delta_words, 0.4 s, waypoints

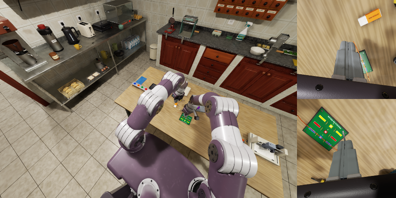R 311 760 374, 0 100 1, -92 0 -39, 0. L 251 760 519, 0 100 0, 92 0 39, 0. Base. Camera 1715, 0 81 58, 100 0 0

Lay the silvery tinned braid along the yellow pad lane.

R right 0 tipaway 0 L right 0 tipaway 0 B519464521
